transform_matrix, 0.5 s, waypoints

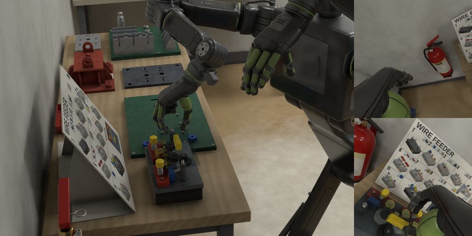R 441 -118 1028, 2 1 -100, 91 -42 1, 32, tips 15 24 124, 24 70 126, 7 70 125, -10 40 66, -21 40 59. L 403 212 1278, 0 0 -100, -100 0 0, 96, tips 15 12 123, 21 -106 124, 4 -106 125, -13 -107 122, -28 -104 102. Base. Camera 1109 1028 1766, -45 -76 -47, -85 53 -4
right matrix: 0.417 0.909 0.019 0.441 0.909 -0.417 0.009 -0.118 0.016 0.013 -1.000 1.028; gripper: 0.032; thumb: 0.015 0.024 0.124; index: 0.024 0.070 0.126; middle: 0.007 0.070 0.125; ring: -0.010 0.040 0.066; little: -0.021 0.040 0.059
left matrix: 0.002 -1.000 -0.003 0.403 -1.000 -0.002 -0.002 0.212 0.002 0.003 -1.000 1.278; gripper: 0.096; thumb: 0.015 0.012 0.123; index: 0.021 -0.106 0.124; middle: 0.004 -0.106 0.125; ring: -0.013 -0.107 0.122; little: -0.028 -0.104 0.102
base: 0.000 0.000 0.000

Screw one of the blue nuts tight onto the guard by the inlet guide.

right matrix: 0.856 0.517 0.008 0.438 0.517 -0.856 0.006 -0.245 0.010 -0.002 -1.000 1.008; gripper: 0.031; thumb: 0.016 0.024 0.124; index: 0.024 0.071 0.126; little: -0.021 0.039 0.060
left matrix: 0.002 -1.000 -0.003 0.403 -1.000 -0.002 -0.002 0.211 0.002 0.003 -1.000 1.278
